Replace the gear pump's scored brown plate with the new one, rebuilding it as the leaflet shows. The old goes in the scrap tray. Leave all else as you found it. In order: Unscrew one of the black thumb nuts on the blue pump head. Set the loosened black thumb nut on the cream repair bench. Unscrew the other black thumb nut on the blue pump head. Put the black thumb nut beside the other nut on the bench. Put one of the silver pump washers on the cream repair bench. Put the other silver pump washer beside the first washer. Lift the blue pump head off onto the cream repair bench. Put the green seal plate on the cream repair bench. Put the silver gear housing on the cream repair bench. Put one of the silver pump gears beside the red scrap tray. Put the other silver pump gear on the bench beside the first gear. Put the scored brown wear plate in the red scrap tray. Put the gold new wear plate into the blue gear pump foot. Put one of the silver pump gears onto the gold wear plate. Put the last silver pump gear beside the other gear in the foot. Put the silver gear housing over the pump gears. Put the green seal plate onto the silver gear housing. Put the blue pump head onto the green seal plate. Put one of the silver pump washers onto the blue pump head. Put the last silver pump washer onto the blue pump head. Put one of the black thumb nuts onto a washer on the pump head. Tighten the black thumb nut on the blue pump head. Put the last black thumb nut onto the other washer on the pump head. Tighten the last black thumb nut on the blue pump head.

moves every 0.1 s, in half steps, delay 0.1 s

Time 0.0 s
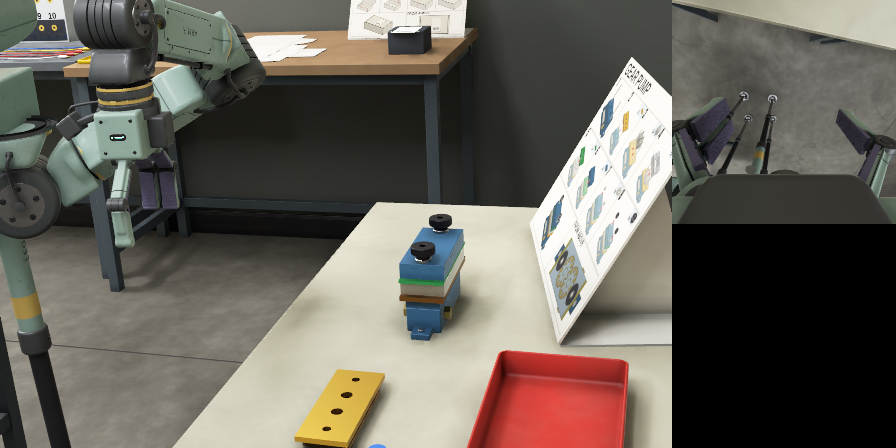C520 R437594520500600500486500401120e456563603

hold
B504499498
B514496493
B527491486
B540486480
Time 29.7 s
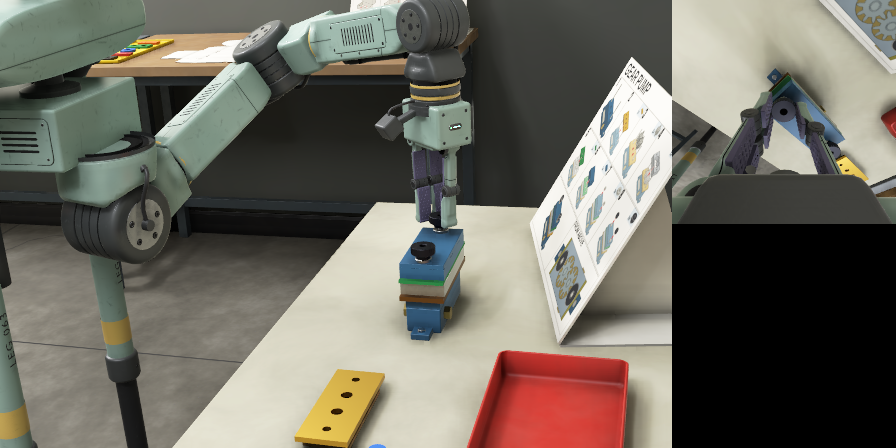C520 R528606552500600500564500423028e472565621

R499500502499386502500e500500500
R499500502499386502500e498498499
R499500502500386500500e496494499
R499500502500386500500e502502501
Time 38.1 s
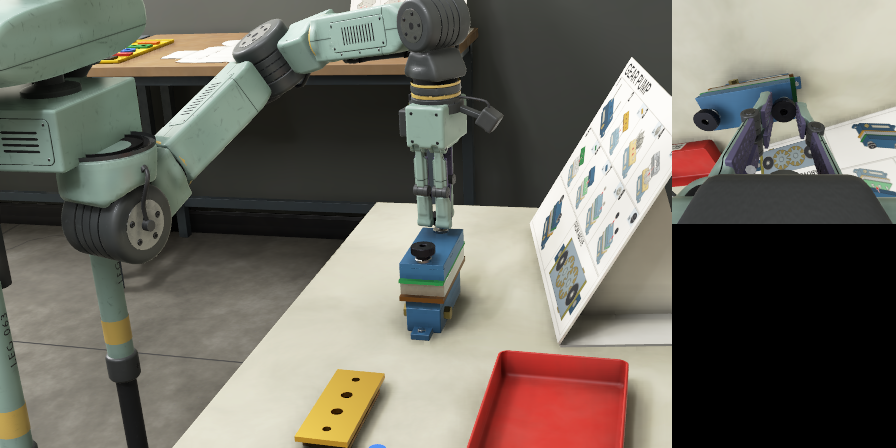C520 R528606552500600500537500593028e472564620

R500500500500388500500e499500502
R500500500498388499500e497498500
R500498500497394500500e503508502
R500498500499434502500
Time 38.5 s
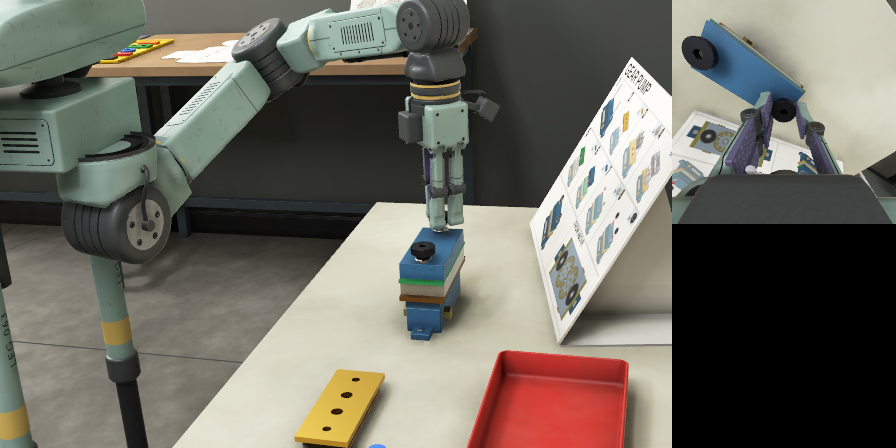C520 R528606553500600500458500591028e472564620

R500496500500474500500
hold
R500498500500500500500
hold
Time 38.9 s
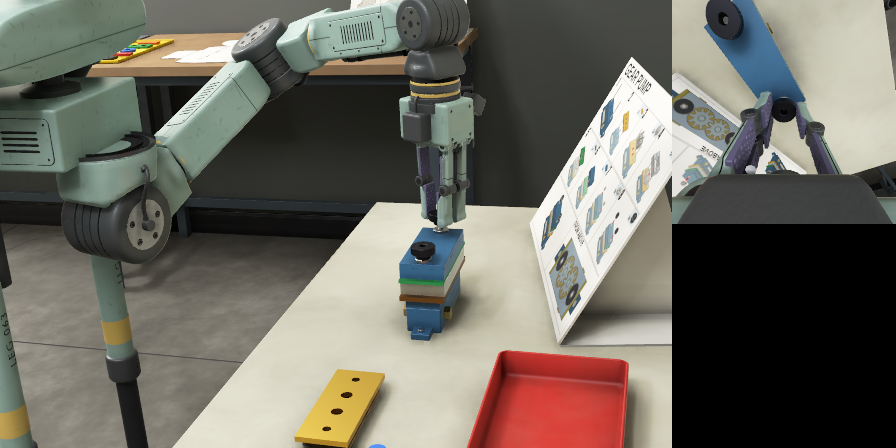C520 R528606553500600500434500575028e472564621

hold
R502476501500514500500
R505456506500530500500
R518454523500560500500
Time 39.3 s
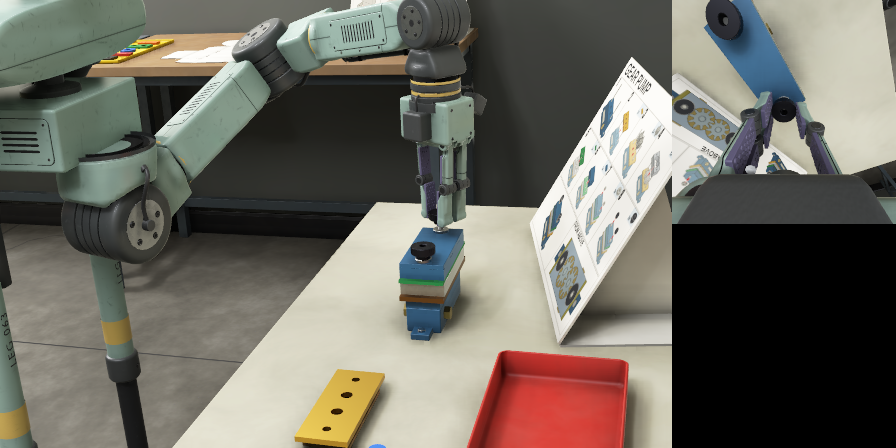C520 R529602553500600500439500579028e472564620

R535468541501584498500
R548484556501600498500
R550498560501602498500e513524502
R550510560503602500500e508520503
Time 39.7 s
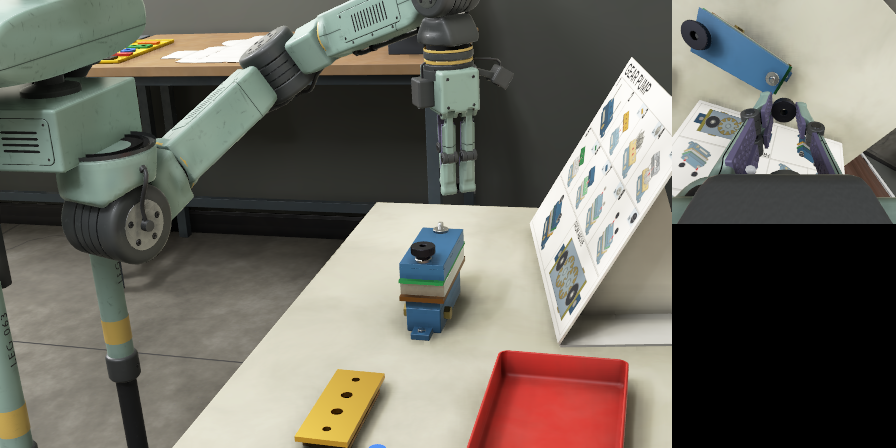C520 R535597560500600499485501599028e475568620

R547522557503600500500e499506504
R541540548501602498500e500518510
R533558539501602498500e495516514
R520572523501604498500e497530518
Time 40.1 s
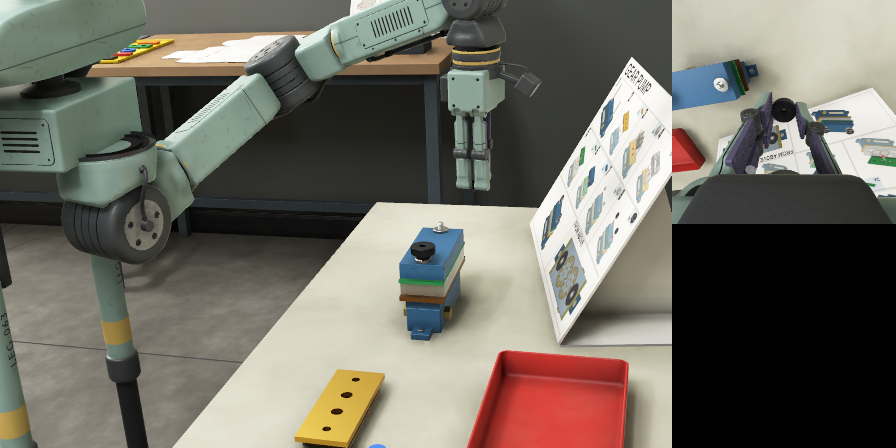C520 R545603572500600500563500578028e476573622

R509576512501602498500e498538519
R502580501498602499500e494530518
R500578500500594500500e496530515
R500570500500562500500e496534515
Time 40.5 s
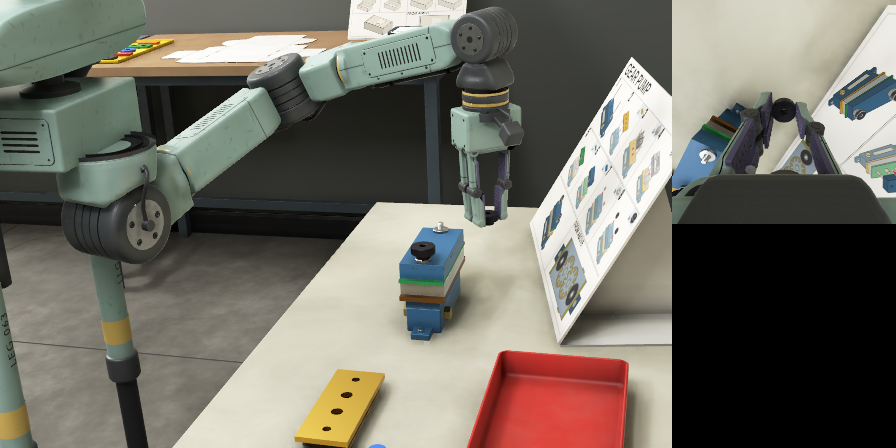C520 R547619575500600500599500516028e475580625

R500562500
R500544500
R500526500
R498512499
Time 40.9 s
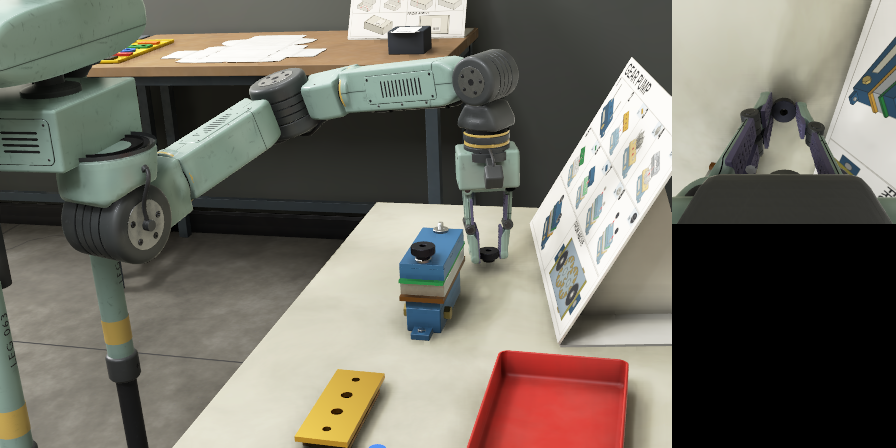C520 R547630575500600500600500498028e475584627

hold
R500500500
hold
R502500501500500500514
hold
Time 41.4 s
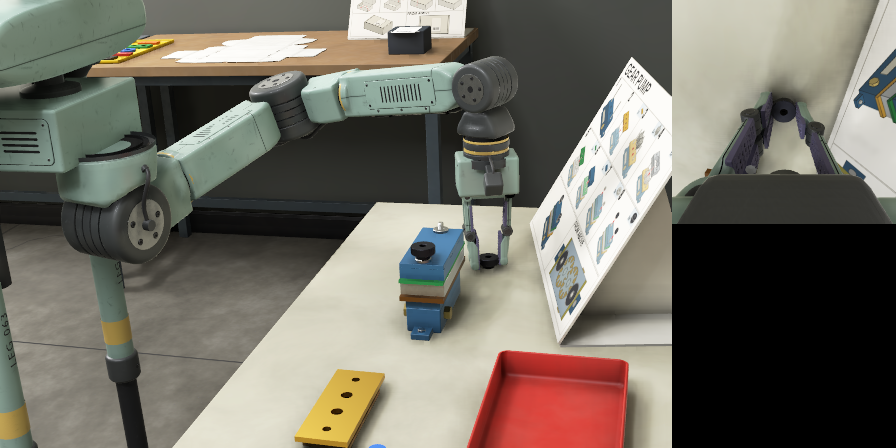C520 R547632575500600500600500498028e475585627

R500500500
hold
R500496500
R500480500
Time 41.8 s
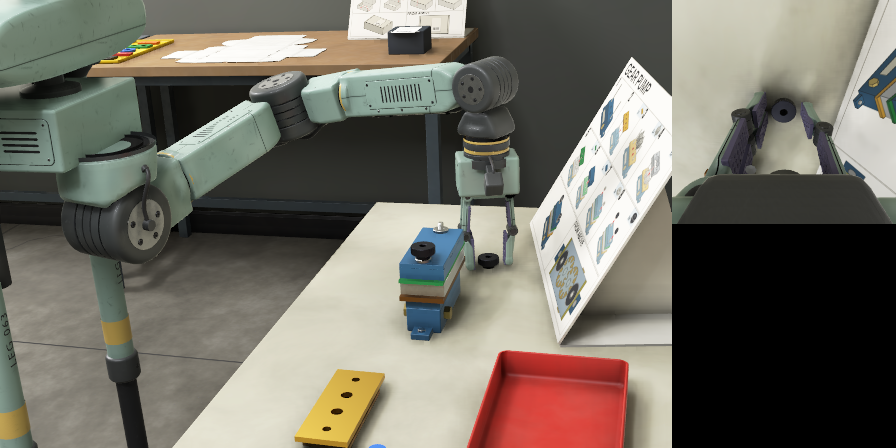C520 R547632575500600500600500498042e475585627

R500458500
R498430499
R498412499500506500500
R498406496500528500500
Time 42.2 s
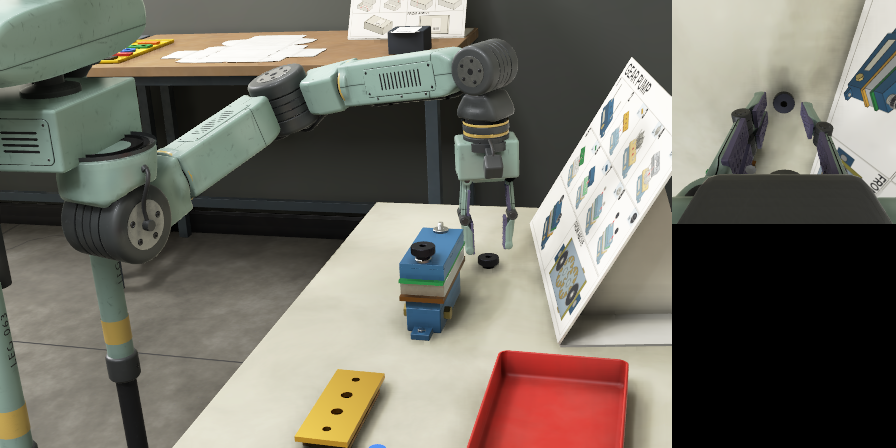C520 R547623575500600500600500498042e475581626

R496410492500552500500
R488420476500574500500
R479436462500584500500e507468478
R467454443500592500500e503466480
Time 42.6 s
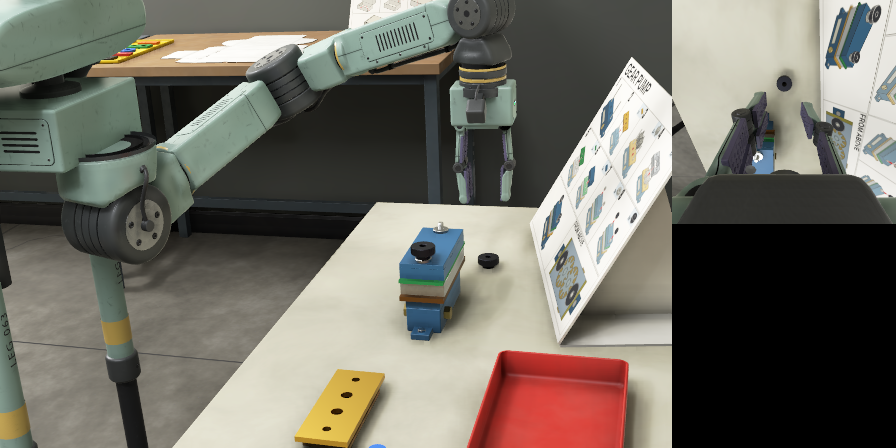C520 R546605573500600500594500465042e476574622

R461474431503592500500e509482482
R461490426500592500500e520504483
R459498425500592500500e518498483
R458500426500592500500e513490482
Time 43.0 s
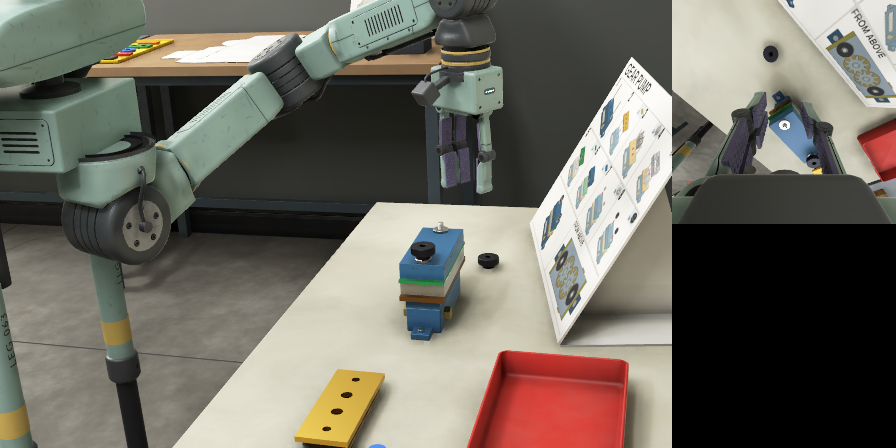C520 R537598557500600500545500411042e479570617

R456500425500594500500e520496477
R457502423499594502500
R457502423500592503500e534512468
R458500426500590500500e522490467
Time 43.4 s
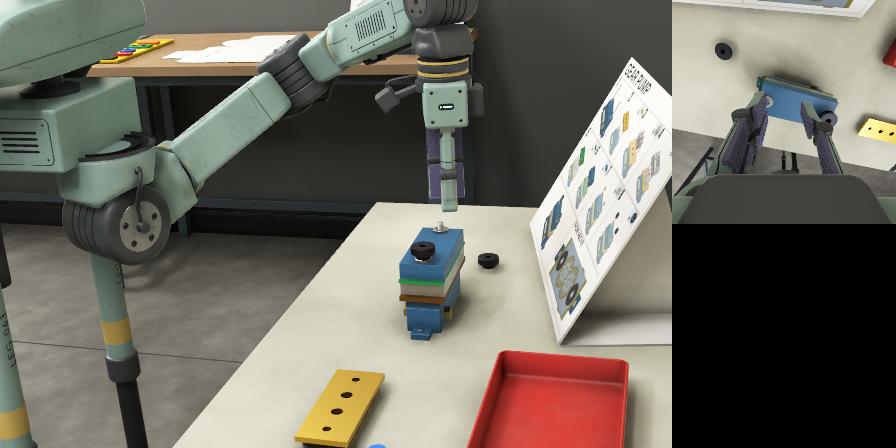C520 R528598542500600500479500402042e484571612

R458500429500588500500e522492467
R468512446500574500500e523510475
R482522467499556502500
R492518487499530502500
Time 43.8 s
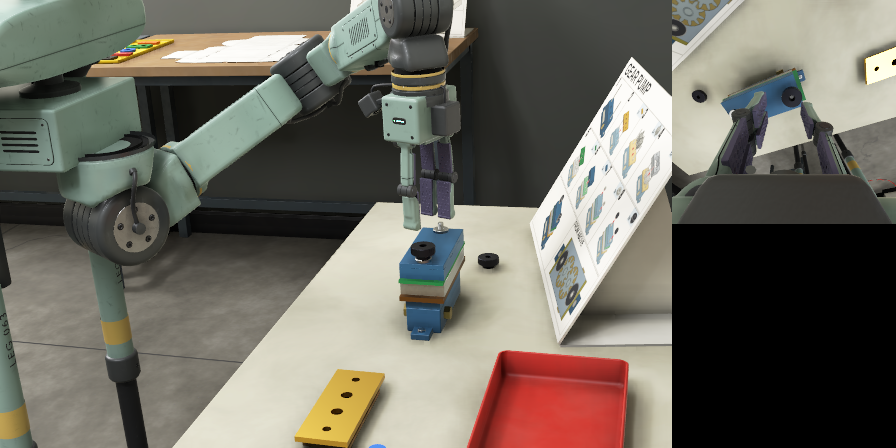C520 R521599529501600501432501427042e488570607

hold
R500500500
hold
hold
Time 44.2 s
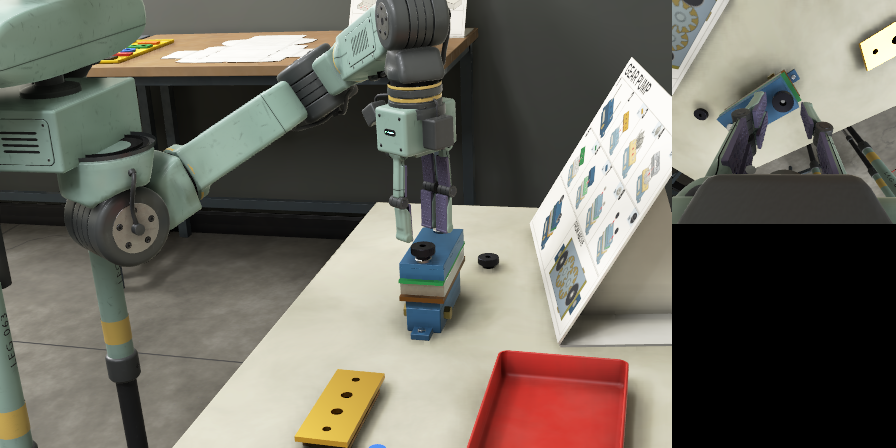C520 R520601528500600500423500436042e489573606

hold
R502512501500496500500
R502524501500492500500
R502530501500492500500
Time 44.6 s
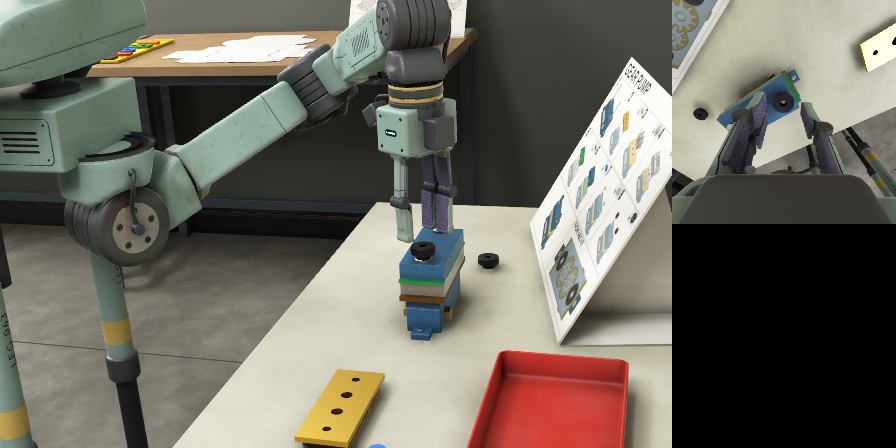C520 R520602528500600500424500435042e489573606

R502528501
R500518500
hold
hold
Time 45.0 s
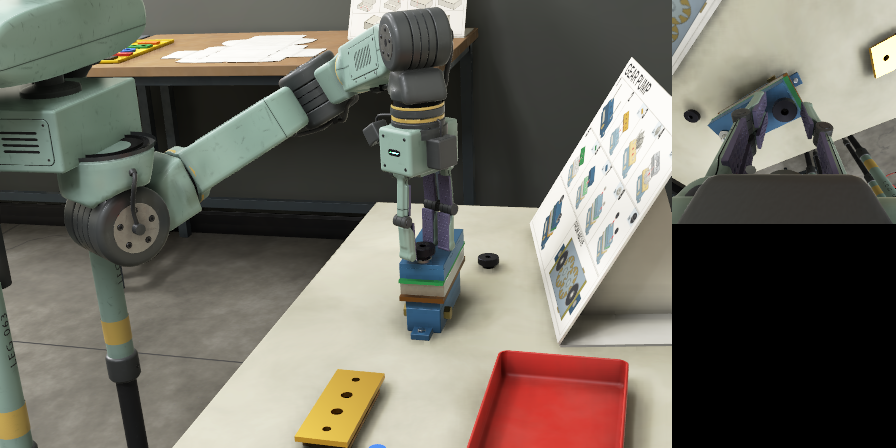C520 R520607528500600500426500433042e490575608

R500498500500500500478
hold
R500500500
hold
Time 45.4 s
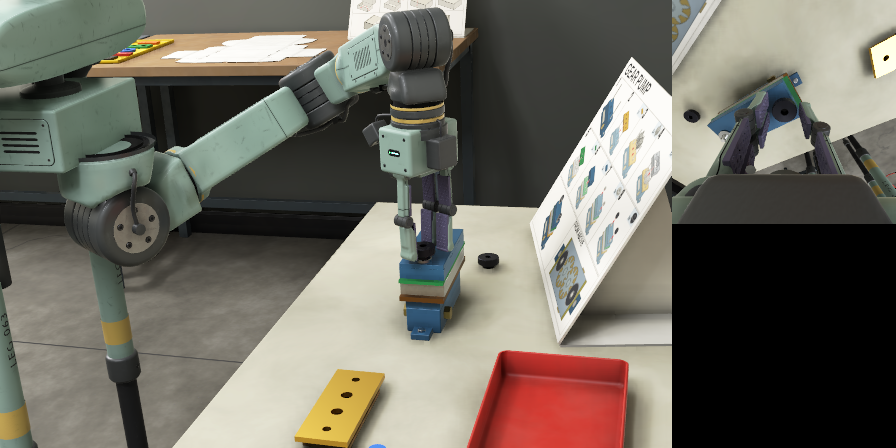C520 R520607528500600500426500433030e490575608

hold
hold
hold
hold
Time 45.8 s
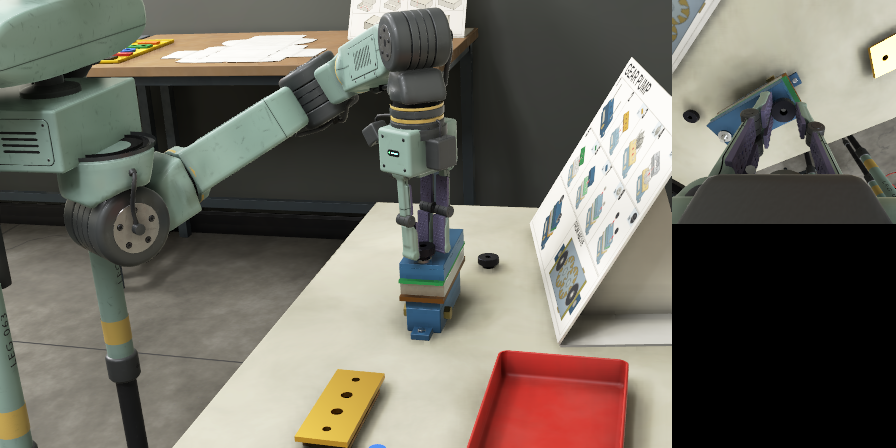C520 R520607528500600500426500433028e490575608

hold
hold
R502500501500454500500
R502500501500408500500
R502500501500386500490e471450506
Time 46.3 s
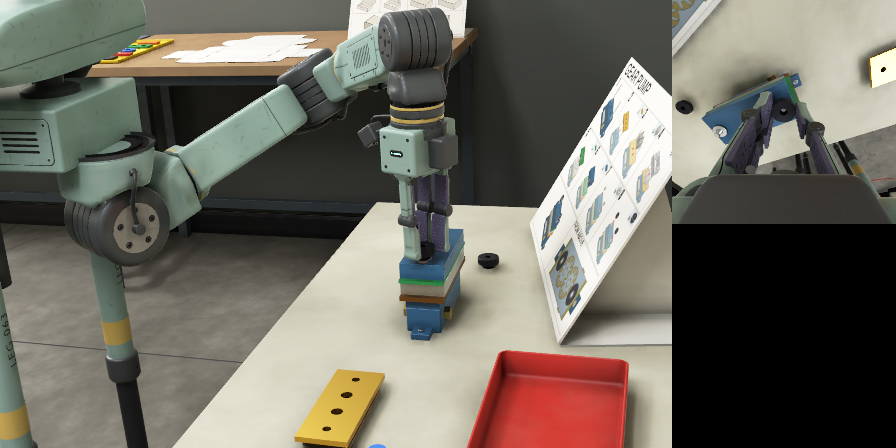C520 R520607528500600500450500413028e488572608

R502500501500384500500
R500500503500382500500e479464502
R500500503500384500500e489482502
R500500503500384500500e499498502
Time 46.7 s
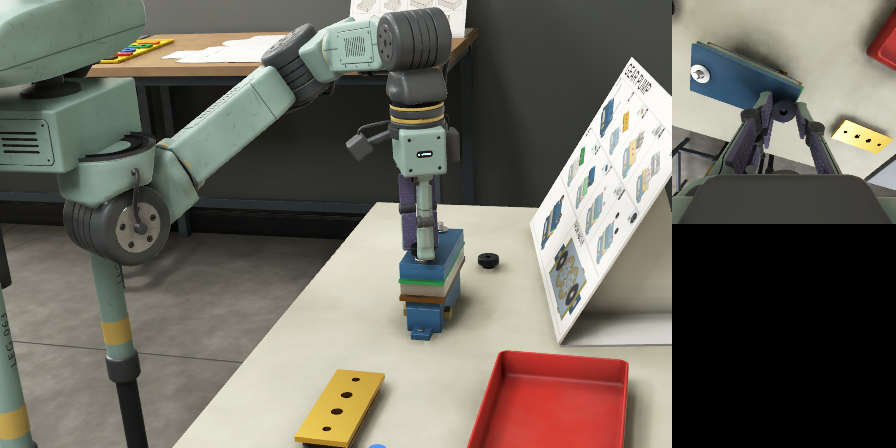C520 R520607528500600500530500405028e484565608

R500500503500386500500e497498500
R500500503500386500500e500500500
R500500503499384502500e502504501
R500500503499384502500e499498502
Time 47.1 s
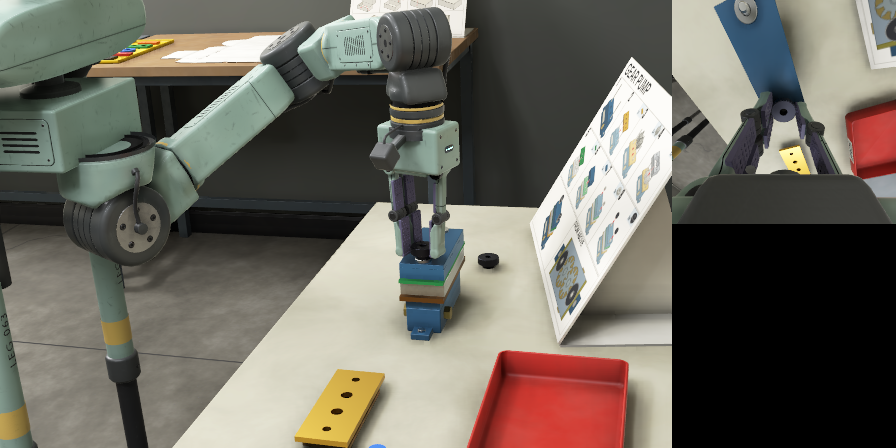C520 R520607528500600500590500457028e484565608

R499500502500384500500e500502500
R499500502502386501500e498498499
R499500502500386500500e500500500
R500500500500386500500e502502501
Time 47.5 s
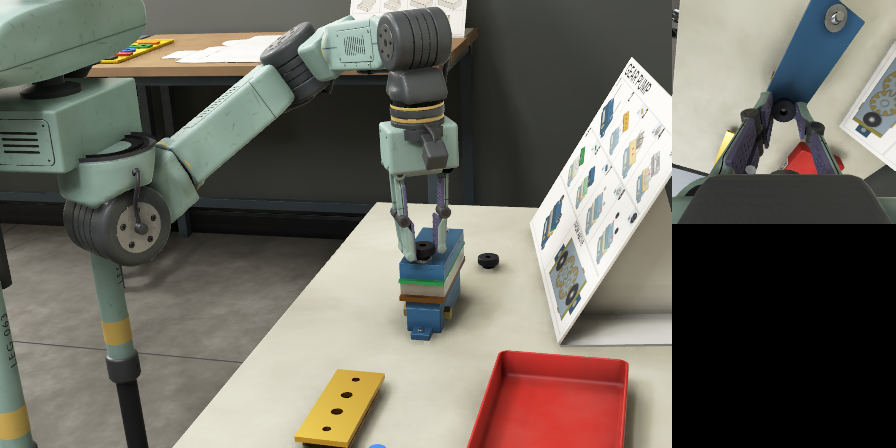C520 R520607528500600500593500537028e483564608

R500500500499384502500e500498500
R500500500499384502500e501502498
R500500500499384502500e500500500
R500500500499388502500e500502500
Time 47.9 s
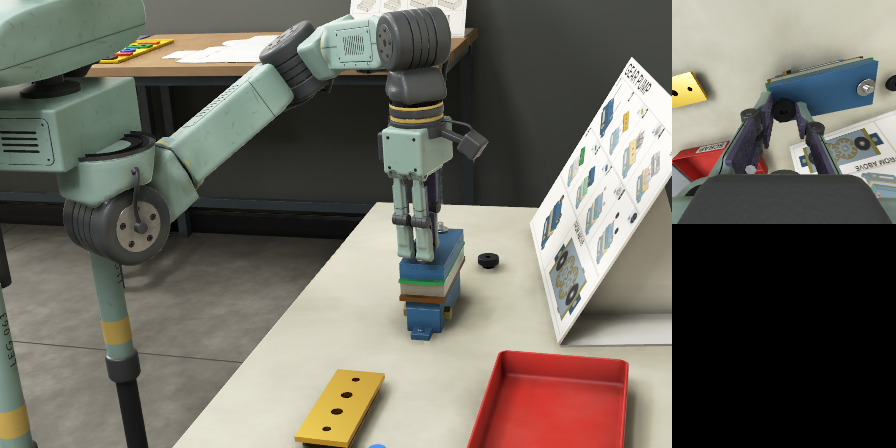C520 R520607528500600500534500594028e483564608

R500500500499386502500e502502501
R500500500499384502500e499500502
R500500500500388500500e502504501
R500500500500384500500e504510501
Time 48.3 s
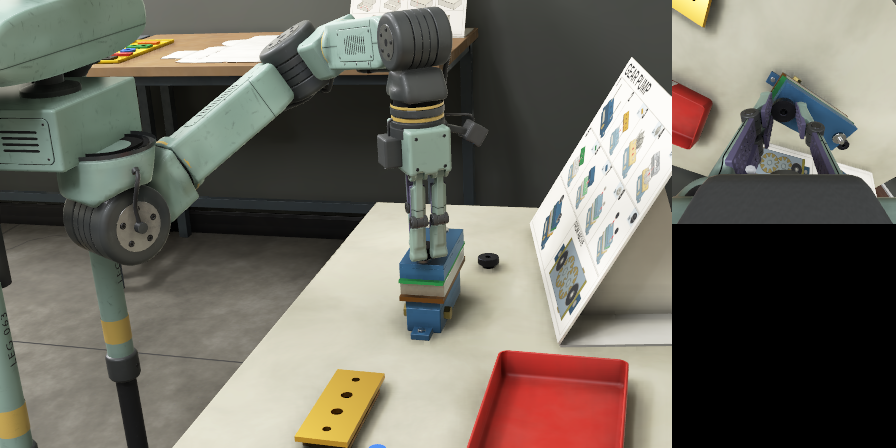C520 R520607528500600500455500589028e483564608

R502500501500384500500e502504501
R502500501500386500500e497496500
R502500501500394500500e494492501
R502500501500430500500
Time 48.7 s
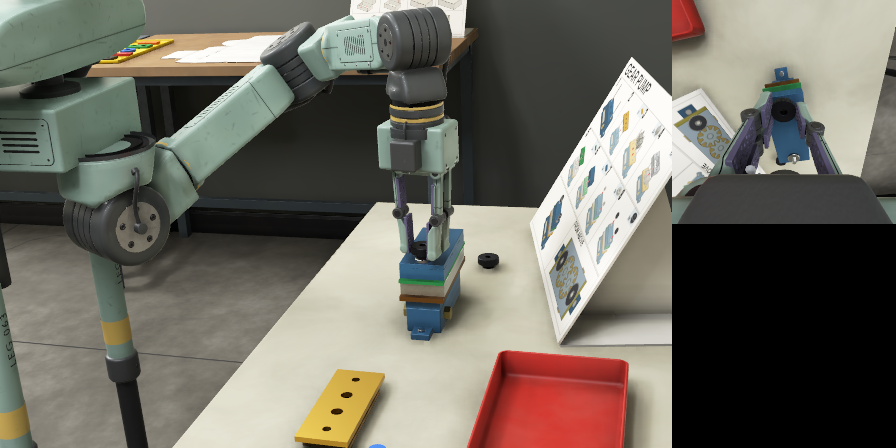C520 R520607528500600500407500537028e484565608

R502500501500472500500
hold
hold
R502500501500502500510
